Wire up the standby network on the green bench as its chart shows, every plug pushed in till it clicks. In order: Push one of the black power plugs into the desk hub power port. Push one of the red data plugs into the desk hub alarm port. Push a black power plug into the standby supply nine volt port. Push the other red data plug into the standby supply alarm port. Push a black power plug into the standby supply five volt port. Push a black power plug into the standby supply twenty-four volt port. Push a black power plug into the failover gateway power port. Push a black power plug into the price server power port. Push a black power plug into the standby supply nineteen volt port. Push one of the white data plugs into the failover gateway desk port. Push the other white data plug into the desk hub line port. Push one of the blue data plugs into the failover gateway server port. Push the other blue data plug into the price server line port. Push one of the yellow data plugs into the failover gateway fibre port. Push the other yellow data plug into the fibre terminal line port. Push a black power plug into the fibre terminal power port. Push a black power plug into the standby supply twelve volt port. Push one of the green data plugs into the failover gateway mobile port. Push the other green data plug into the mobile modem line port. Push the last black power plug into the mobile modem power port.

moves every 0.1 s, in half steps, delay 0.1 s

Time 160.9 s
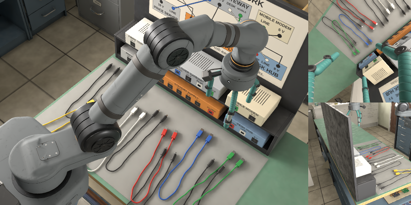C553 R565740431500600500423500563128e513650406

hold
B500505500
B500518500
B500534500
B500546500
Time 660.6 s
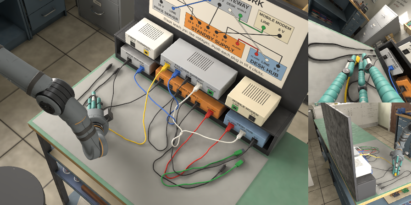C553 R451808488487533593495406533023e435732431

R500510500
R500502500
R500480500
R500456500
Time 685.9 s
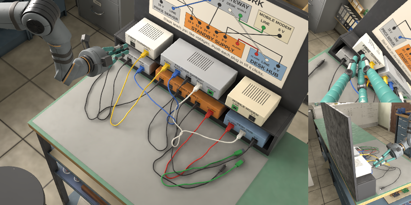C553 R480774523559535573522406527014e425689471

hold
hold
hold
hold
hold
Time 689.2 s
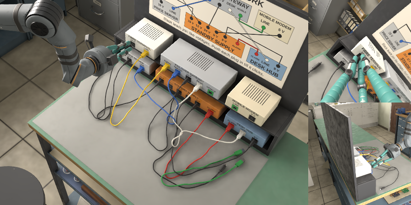C553 R483773527555532577518405526014e427692472

R511500510
R509500513
R512500517
R515500520501500498500
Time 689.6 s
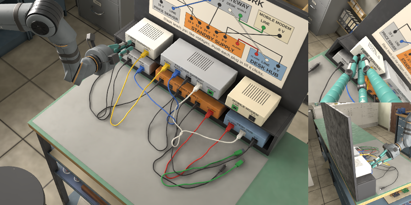C553 R484773528555532577519405526013e428692473

R517500521
R515502520
hold
hold
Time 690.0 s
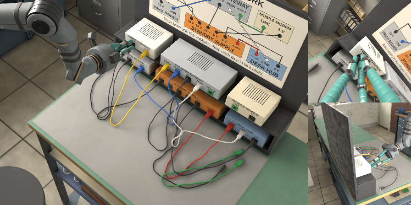C553 R485773529555532577519405526013e428692474

hold
R507500510
R502500505
R497500501
R495500497
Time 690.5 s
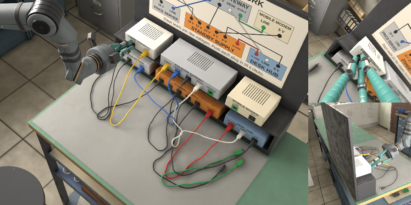C553 R485773529555532577518405526013e428692474

hold
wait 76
R498498499500500500500
hold
hold
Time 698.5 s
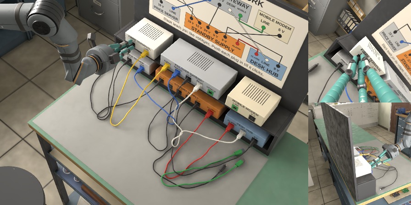C553 R485773529556531577518405526013e428693474

hold
R500500500
hold
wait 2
R500500500500500500512
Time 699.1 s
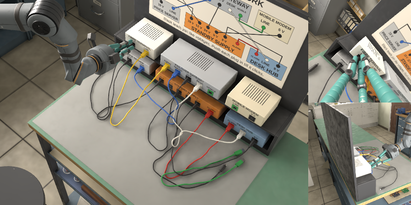C553 R485773529555531577518405526013e428693474

hold
hold
hold
R498500499
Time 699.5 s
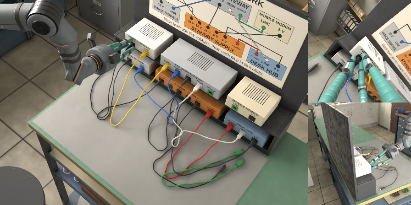C553 R485773529555531577518405526025e428693474

R484492482
R467480462
R451468444500498500500
R440462439
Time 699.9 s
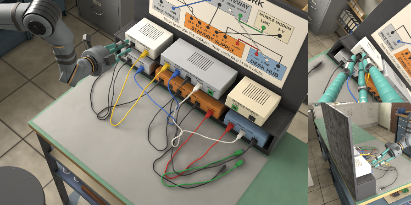C553 R478769522555532577518405526025e425688468

R427474466499498502500
R414496504499496502500
R418534524
R437568521499496502500
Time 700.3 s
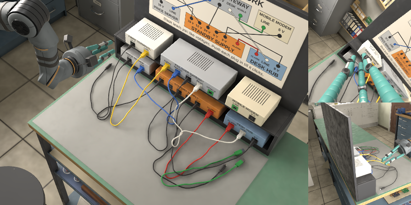C553 R462769519554533577518405527025e419685463

R457590511
R471598502
R476600500499498502500
R480596500497498501500
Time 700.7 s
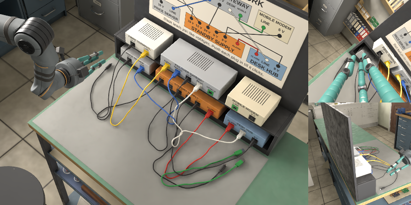C553 R455786521553533578518405527025e420700461

R487580500
R495558497
R498534499
R500514500
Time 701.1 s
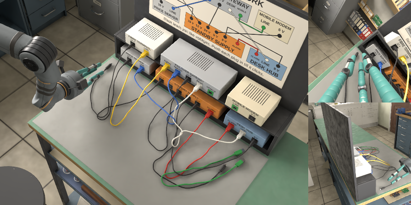C553 R452802521552533579518406528025e420719460

R500504500
hold
hold
R506500507
R511500514
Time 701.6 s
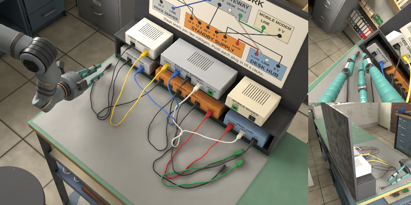C553 R452803521553534578518406528025e420719460

R511498518
R511498518
R512500517
R512500517499502502500
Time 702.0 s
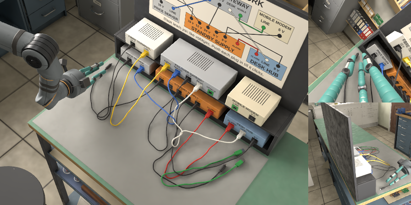C553 R455803524552534578518406528025e421718464

R514500518
R512500517
R512500517
R512502517
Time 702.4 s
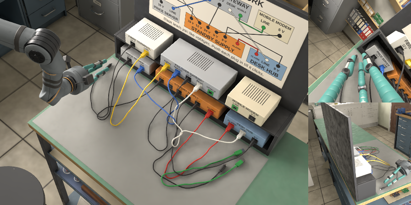C553 R457803528553535578519406528025e422718469

R512506517
R510510516
R508514511
R506516507
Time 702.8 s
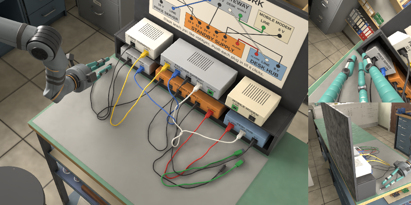C553 R460804531553535578519406528025e422719473

R505520504
R503520504
R502518501
R500514500500502500475
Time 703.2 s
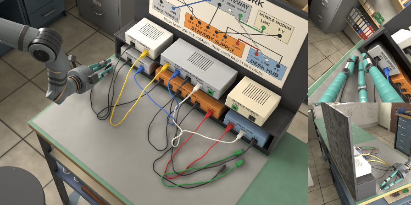C553 R461808533553534578519406528025e422724475

R497514501
R496514503
R496510503
hold
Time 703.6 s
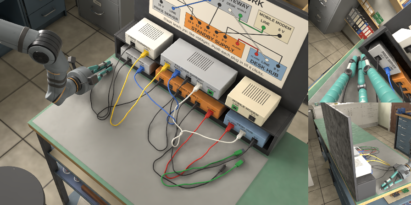C553 R461809533554533578519406527015e421725475

R496506503
R496500503
R496478503
R496454503
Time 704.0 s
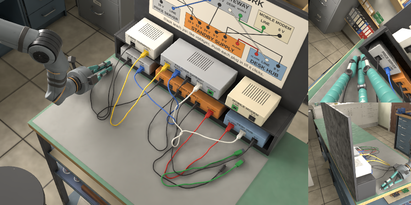C553 R461809533554534577519406528014e421724475

R497444501
R498452499
R502474501
R502492501
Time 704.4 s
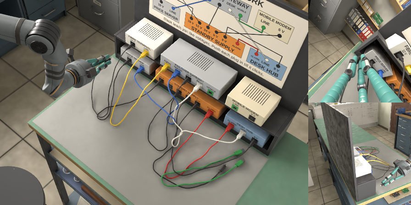C553 R460798533553535577520406529014e422713476

hold
hold
hold
hold
hold
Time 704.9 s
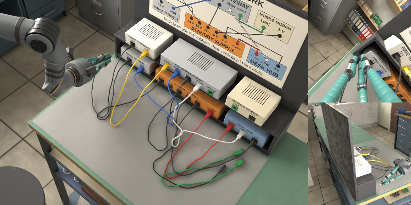C553 R460798533553534577520406528014e422713475

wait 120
R501496498
R501476494
R501452487
R503428479
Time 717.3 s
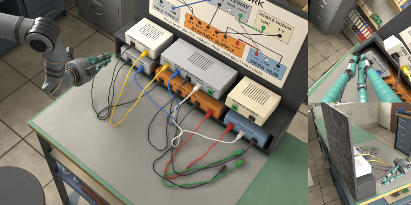C553 R460794532553535577520406528014e422707474

R506414474500500500500
R506408472500500500500
R513410468
R528422458503502499500
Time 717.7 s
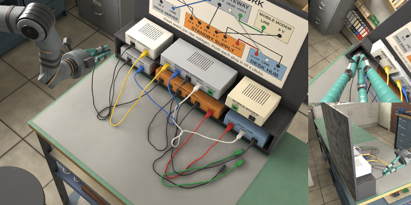C553 R462776527554536576520407529014e419688470

R547440447
R565464442
R575486438500502500500e528494458
R578496437
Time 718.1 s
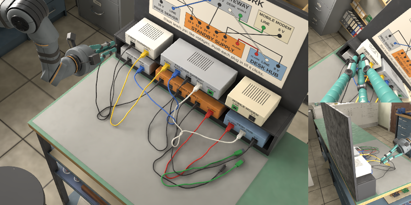C553 R472765515555535576520406528014e422681461

R576500436
R576500436501504498500
R578498437
R578500437498504499500
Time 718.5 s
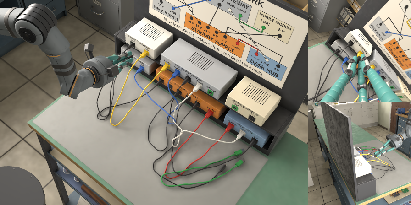C553 R489765501556534576521406527014e428685452

R578502437
R574512440500504500500
R572528445
R554556464500506500500
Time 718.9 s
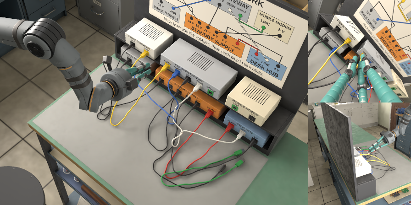C553 R505767488556534575521406527014e435693444

R537580482
R520594500499506497500
R514596509
R514592518498504499500
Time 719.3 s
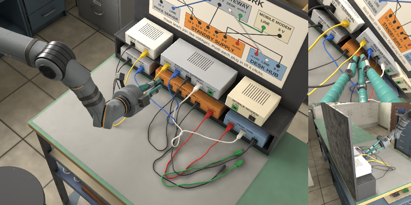C553 R512781485558534574521406527014e438707442

R518582524
R522558528
R520532527
R513512519
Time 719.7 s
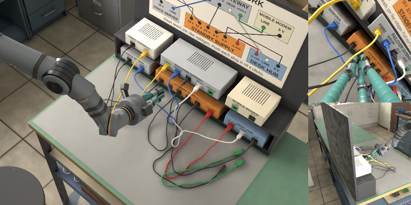C553 R517799490558534574521406527014e438727446

R507504510
R502500505500502500500
hold
hold
